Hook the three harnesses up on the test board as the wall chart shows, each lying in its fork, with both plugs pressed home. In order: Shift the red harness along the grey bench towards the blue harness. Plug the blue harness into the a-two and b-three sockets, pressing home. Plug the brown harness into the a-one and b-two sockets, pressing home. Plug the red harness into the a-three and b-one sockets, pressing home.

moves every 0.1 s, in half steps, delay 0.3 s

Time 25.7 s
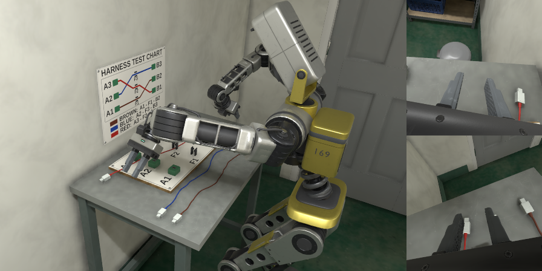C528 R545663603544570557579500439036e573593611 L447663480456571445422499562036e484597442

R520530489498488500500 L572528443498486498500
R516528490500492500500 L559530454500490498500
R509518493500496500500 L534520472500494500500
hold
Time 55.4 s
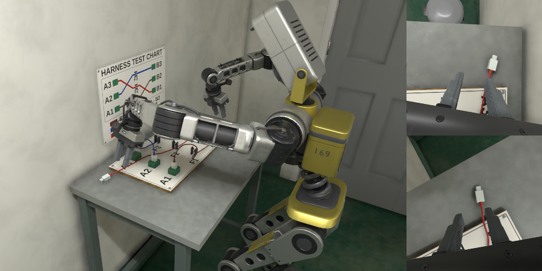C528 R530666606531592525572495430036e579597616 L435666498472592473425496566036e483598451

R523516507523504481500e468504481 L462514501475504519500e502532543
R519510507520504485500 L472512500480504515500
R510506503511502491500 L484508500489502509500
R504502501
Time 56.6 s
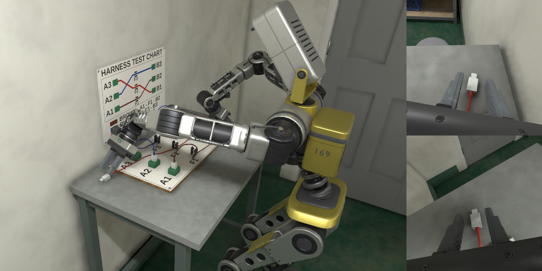C528 R539677608552570548567500426036e566603610 L422677499450571451430500571036e483610469

R500500500
R500500500500500500464 L500500500500500500464
hold
hold
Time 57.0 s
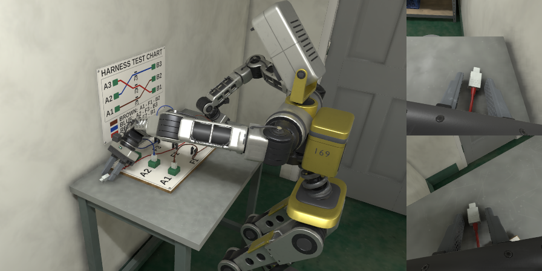C528 R539682608552570548568500426036e565606609 L422682499449571451430500572036e483613469

hold
hold
hold
R489468480493496505500 L511468520507496495500
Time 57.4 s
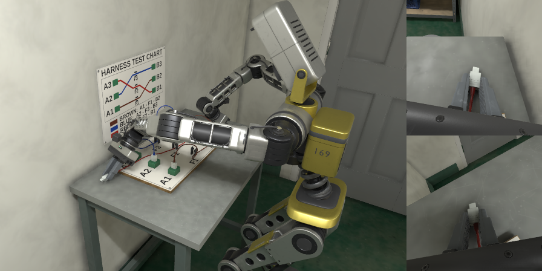C528 R539682608552570548568500426017e565606609 L422682499449571451430500572017e483613469

R477438462486492512500 L521440539514494488500
R475440460479490517500e523456507 L524440542521490483500
R479458465475488519500 L523458536525488479500
R478468467473488520500 L520468533527486478500
R480472469473488522500 L520472529527486478500
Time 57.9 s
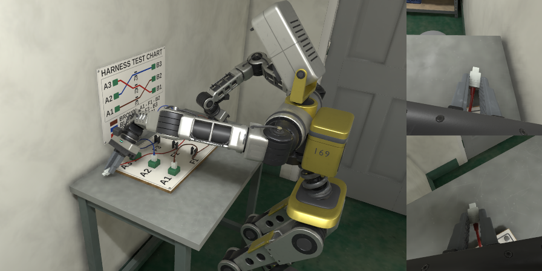C528 R536675604547575546570500429017e567601610 L424675503453575454429499570017e483609469

R480476471473488522500 L518478529527488478500
R482482471473488522500 L518482529529490480500
R482488473471490522500 L518488529529492480500
R482492473469492520500 L517492527529492480500
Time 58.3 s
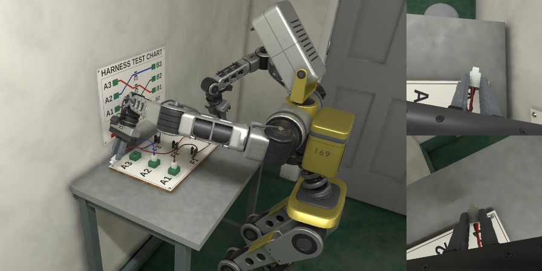C528 R532668597533588536576498435017e574596613 L429668510469588464423498563017e483606469

R483498475469494520500 L515496524531492480500
R485502478469494520500 L515500522531494480500
R485502478469494520500e536516515 L515502522531496480500
R483502477469494520500e533516513 L515502524533496480500
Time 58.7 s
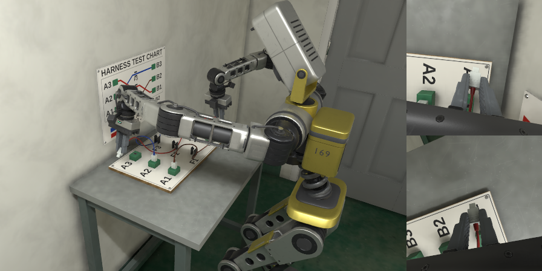C528 R527664590513598514582498442017e582597617 L433664517488598486417499556017e483606467

R485502476469494520500 L515500524533494480500
R485502476467496520500 L515500522531494480500
R485502478467496520500 L515502522531494482500
R485502478469496518500 L515504522533496482500e495518475
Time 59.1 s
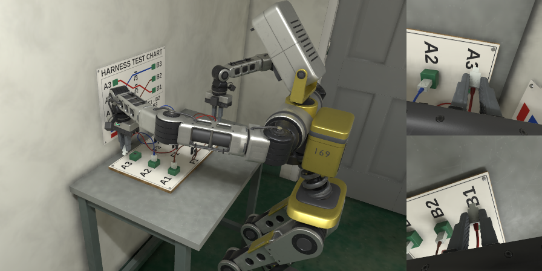C528 R523664585497600491585498447017e590601621 L437664522504599510415498553017e482610462

R487506478469496518500 L515508522533496480500
R487512480469496520500 L513512522531496482500
R488516484471498516500 L509514519526498485500
R492514487478500511500 L508512513522500489500
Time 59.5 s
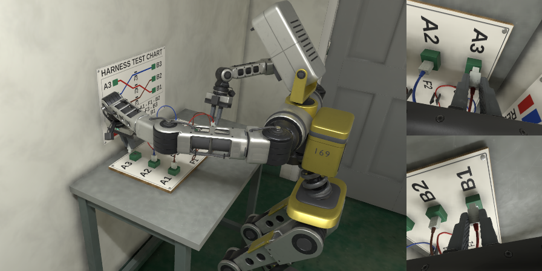C528 R520665580484593467587498450017e597607623 L440665527517593533413499549017e481614457

R497508494489500507500 L503508506513500494500
hold
hold
hold
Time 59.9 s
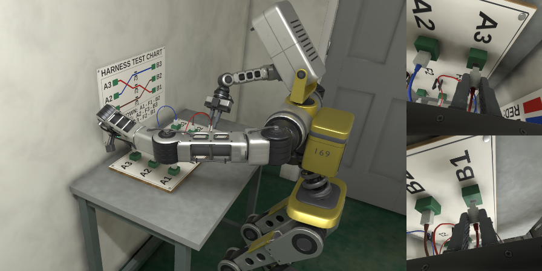C528 R518667576474582449588498452017e601614624 L442667531527581551412499547017e481621454

R501504496 L504504501
R501508494 L504506501
R501510496 L502510500
R500510500 L500510500
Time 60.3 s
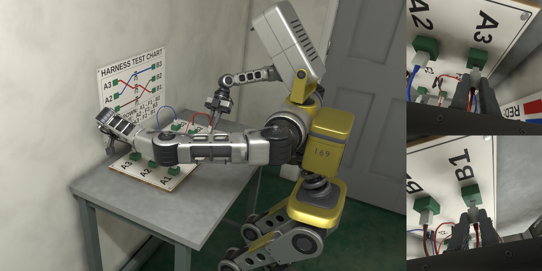C528 R518668576473581448588498452017e602614624 L442668531528580553412499547017e481621454

R500510500 L500510500
R500512500 L500510500
R500512498 L502512500
R502514498 L502516500
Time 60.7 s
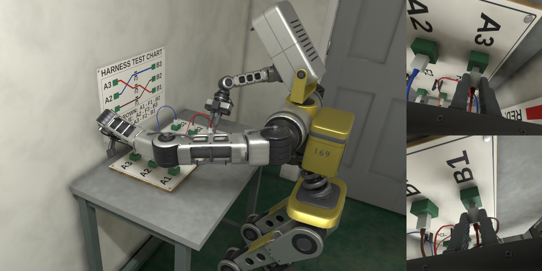C528 R518670575473581448588498452017e602615624 L443670531528580553412499547017e482622454

hold
hold
hold
R500516498 L502518500
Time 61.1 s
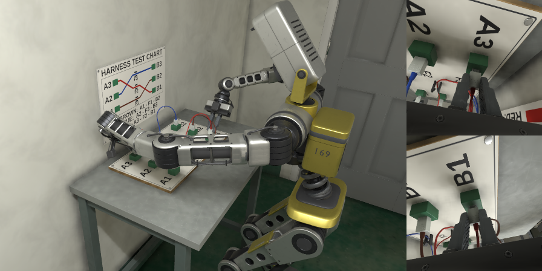C528 R518671575472581448588499452017e602616624 L443671531527580554412499547017e482623454

R500522498e492502499 L502524500
R502526498e494502499 L502528500
R502528498e496504499 L504532501
hold
L504522501
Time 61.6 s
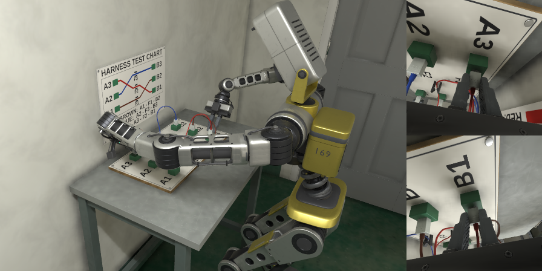C528 R518672575472580448588499452017e602616624 L443671531527580554412498547017e482624454

R500514500 L502514500
R500506500 L502506500
R498502500 L502502500
R498498500 L502498500
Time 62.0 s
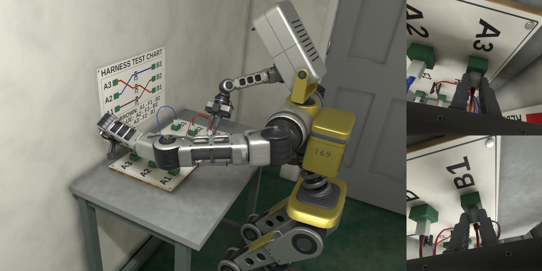C528 R518672575472580447588500452017e602616624 L443672531527579554412498547017e482624454

L500496500
hold
hold
R500500500500500500516 L502498500500500500516
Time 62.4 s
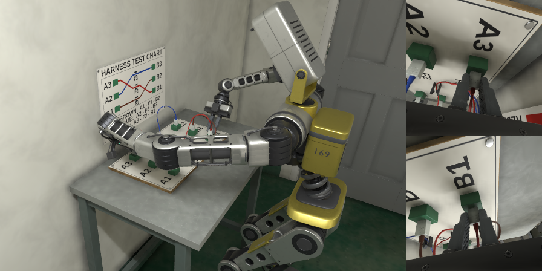C528 R518672575473581448588498453017e601615624 L443672531527580553412499547017e482624454

R500498502500500500519 L500498498500500500519
R505484511 L497484490
R511468522 L493470477
R520450533 L489450460
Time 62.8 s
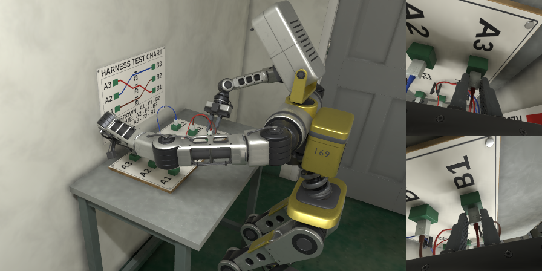C528 R518672575474581448588498453021e601615624 L443672531527580553412499547018e482624454

R524434542500500500525 L489434450500500500525e497466465
R533424541 L490424444e499460462
R541420536500500500527 L496420443500502498527e504464458
R553418524 L511418439e509468447
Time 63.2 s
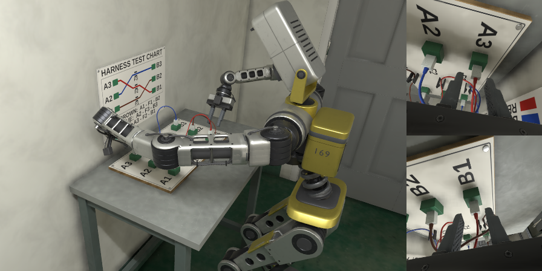C528 R521664581473581448588498452050e605614624 L441663525527580553412499547050e481621450

R563420513498500500521 L527420439500500500521e513472433
R564430501 L536428446e517478434
R557444494 L536444457e515482448
R533468494 L524468475
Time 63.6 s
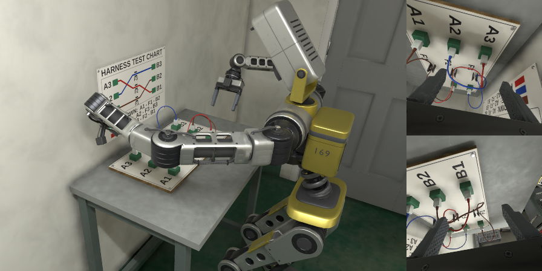C528 R531646588473581448588499452103e616609624 L442646512528580553412499547103e482613440

hold
hold
hold
hold
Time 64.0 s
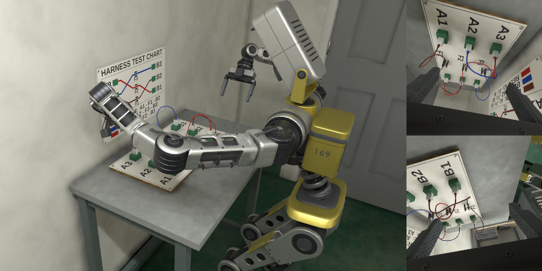C528 R541636587473581448588499452110e626609622 L448636504527580553412499547110e485609428

hold
hold
hold
hold
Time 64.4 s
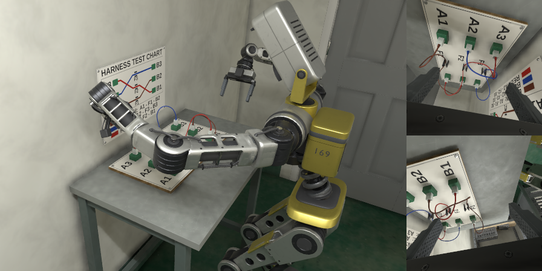C528 R541636587473581447588498452110e626609622 L448636504528580553412499547110e485609428

hold
hold
hold
hold
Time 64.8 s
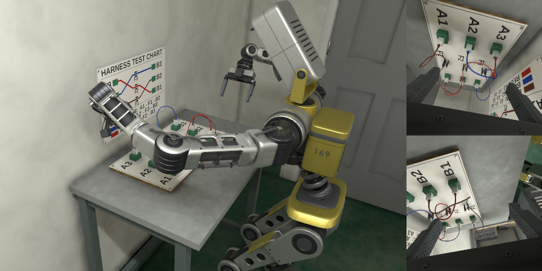C528 R541636587473581447588498452110e626609622 L448636504528580553412499547110e485609428

done
